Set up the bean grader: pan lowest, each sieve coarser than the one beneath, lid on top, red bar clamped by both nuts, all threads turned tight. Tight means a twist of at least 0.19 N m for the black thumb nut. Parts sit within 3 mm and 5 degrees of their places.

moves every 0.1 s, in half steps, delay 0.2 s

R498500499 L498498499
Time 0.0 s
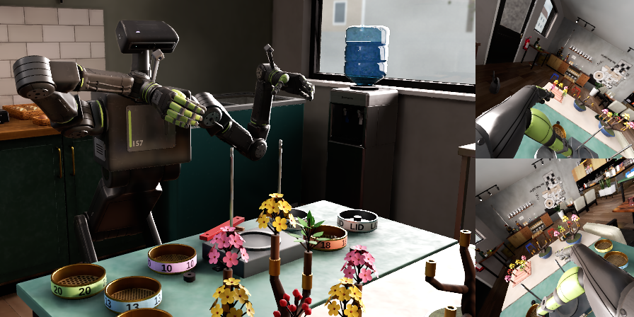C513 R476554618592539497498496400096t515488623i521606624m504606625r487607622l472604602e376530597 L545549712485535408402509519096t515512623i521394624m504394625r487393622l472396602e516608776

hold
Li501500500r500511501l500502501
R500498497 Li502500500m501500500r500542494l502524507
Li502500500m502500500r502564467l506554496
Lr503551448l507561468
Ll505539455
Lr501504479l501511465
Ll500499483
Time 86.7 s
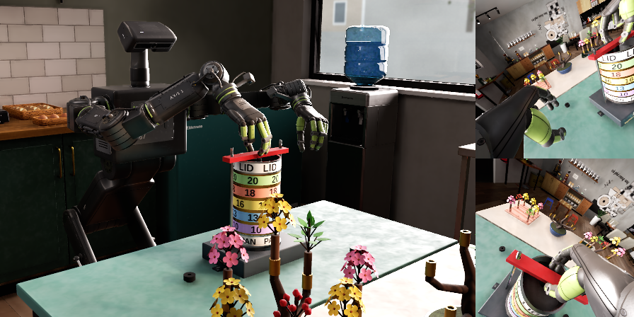C513 R513574602517599501565490424031t515522625i524569625m506568625r490543556l478542551e421566623 L551588661493595468453525585044t515483624i524423625m506423625r490459566l478460559e541560774

R405488515r500500504l501500503 L517590449531496495500
R398516513r500500504l500500503 L516588453523496495500
R401536511501498501500r500500502l500500502 L516580459516498496500
R412558505501496504500r500500502 L514562469509498497500
R426576499501494507500t500501500r500500502l501500501 L509542480
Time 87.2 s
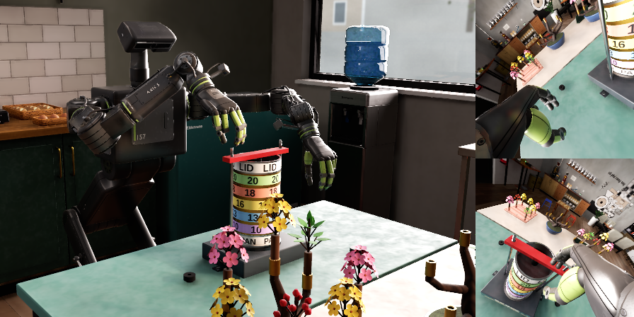C513 R494570605518598500564489424045t515516625i524577625m506577625r490541563l478540557e407569615 L556613648499600496451503587044t515483624i524423625m506423625r490459566l478460559e542562750

R438588497500494508500r500500502l501500501 L504520490
R446590494499492510500r500499501e431544498
R446590494498490513500r500499501
R443592494500490514500l500499501
R442588495500490511500
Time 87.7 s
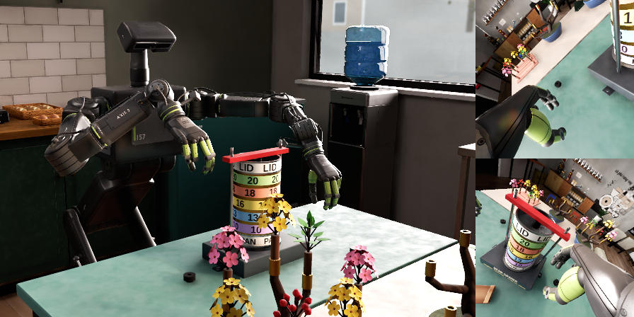C513 R475591605512599501569492428045t515517625i524577625m506577625r490541566l479540559e386583612 L559624643499600500450500587044t515483624i524423625m506423625r490459566l478460559e540567742

R442586495500490511500
R445582495500492508500
R449578494500494506500
R460560497
R473542498
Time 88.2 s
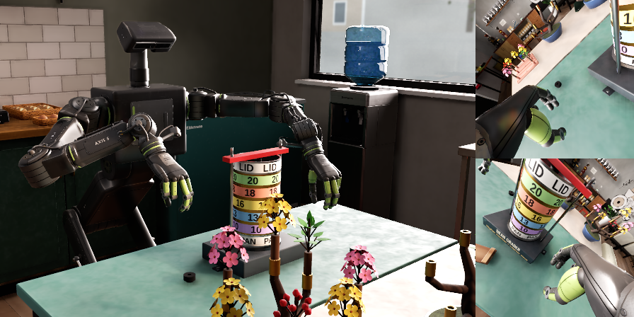C513 R460615603501600501575500434045t515517625i524577625m506577625r490540566l478539560e368592615 L559623643500600500450500587044t515483624i524423625m506423625r490459566l478460559e540567742

R487520498
hold
hold
R500496503
hold
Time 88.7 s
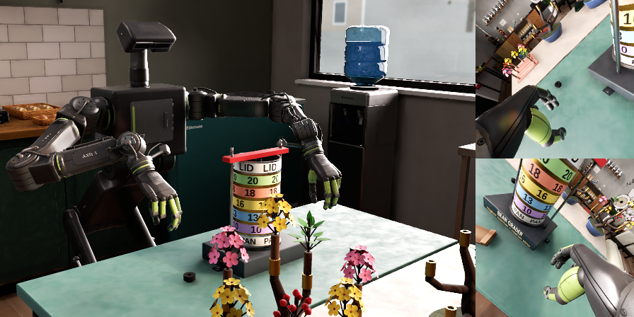C513 R453625602500600501576500435045t515517625i524577625m506577625r490540566l478539560e360594618 L559623643500600500450500587044t515483624i524423625m506423625r490459566l478460559e540567742

hold
L500498503
R501498501
L500498503
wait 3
B503499500
B512497500
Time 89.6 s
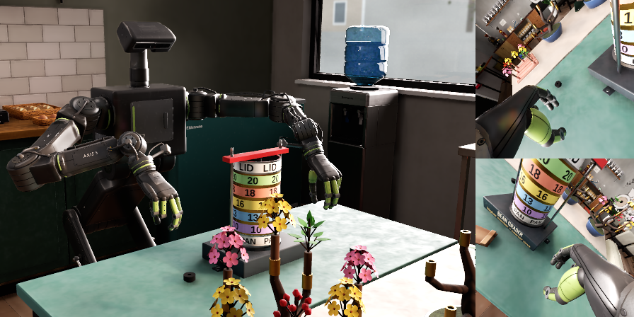C513 R454625602500600501576500435045t515517625i524577625m506577625r490540566l478539560e360594618 L559623643500600500450500587044t515483624i524423625m506423625r490459566l478460559e541567742

B525495500
B537493501
B545491501
B550489500
B552488500
